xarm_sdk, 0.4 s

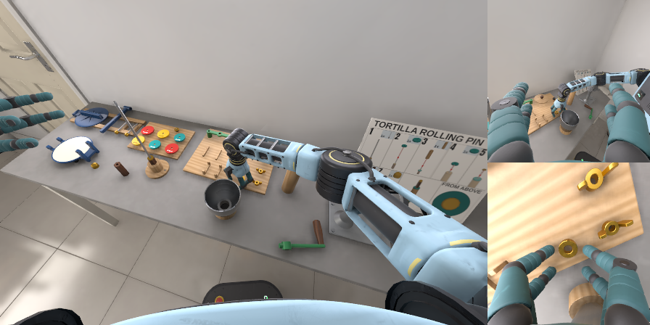R 521 -8 809, 0 0 -100, -77 -64 0, 39, tips 19 -28 131, 19 28 131, -19 28 131, -19 -28 131. L 412 348 1231, 34 -94 -7, -90 -34 26, 112, tips 19 66 131, 19 -66 131, -19 -66 131, -19 66 131. Base. Camera 128 -2 1441, 61 -4 -79, -7 -100 0
right.set_servo_cartesian([520.8, -8.1, 808.7, 179.9, 0.0, -50.1])
right.set_gripper_position(299)
right.move_thumb(18.8, -27.7, 131.0)
right.move_index(18.6, 27.8, 131.0)
right.move_middle(-18.6, 28.0, 131.1)
right.move_ring(-18.6, -27.8, 131.0)
left.set_servo_cartesian([412.0, 348.2, 1230.7, 105.0, -74.5, 5.3])
left.set_gripper_position(850)
left.move_thumb(18.5, 66.1, 131.0)
left.move_index(18.6, -66.1, 131.0)
left.move_middle(-18.6, -66.1, 131.0)
left.move_ring(-18.6, 66.1, 131.0)
base.move(0.0, 0.0, 0.0)

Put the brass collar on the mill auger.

right.set_servo_cartesian([522.0, -7.6, 805.2, 179.8, 0.0, -50.1])
right.set_gripper_position(300)
right.move_thumb(18.8, -27.8, 131.0)
right.move_index(18.6, 28.0, 130.9)
right.move_middle(-18.6, 28.1, 131.1)
right.move_ring(-18.6, -28.4, 131.0)
left.set_servo_cartesian([411.9, 348.0, 1230.8, 105.0, -74.5, 5.3])
base.move(0.0, -0.2, 0.0)
